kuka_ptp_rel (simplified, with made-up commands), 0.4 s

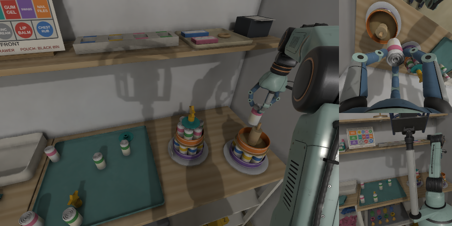R joints 45 25 70 10 84 -125, 399 -356 344, 2 11 -99, 20 97 11, 39, tips 0 -28 146, 24 13 146, -23 13 146. Torso joints 287. Base. Camera 52 178 730, 72 -29 -63, -37 -93 0

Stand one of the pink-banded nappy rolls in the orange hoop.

PTP_REL {A1 5.61, A2 11.09, A3 -18.42, A4 -0.34, A5 8.33, A6 -9.05}
GRIP(24.2)
